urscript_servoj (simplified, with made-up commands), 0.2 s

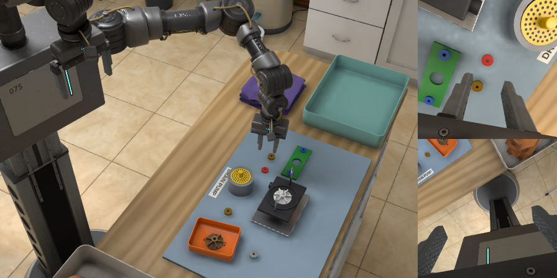R joints 159 -2 -100 96 -62 67 -160, 313 38 1474, 0 0 -100, 0 -100 0, 110. L joints 89 68 -115 88 -64 1 50, 445 558 973, 0 0 -100, -87 -50 0, 38. Torso joints 892. Base. Camera 1213 -418 2281, -51 47 -72, 69 73 -1
right: servoj([2.7713, -0.0307, -1.7384, 1.6769, -1.0808, 1.1616, -2.7943])
right: rq_move(0)
left: servoj([1.5496, 1.1799, -2.0071, 1.5291, -1.1172, 0.0146, 0.8771])
left: rq_move(167)
set_torso([0.892])
set_base([0.000, 0.000, 0.0000])

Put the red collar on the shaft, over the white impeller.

right: servoj([2.7715, -0.0299, -1.7376, 1.6784, -1.0810, 1.1612, -2.7935])
left: servoj([1.4391, 1.1486, -2.0125, 1.4674, -1.0086, 0.0045, 0.8557])
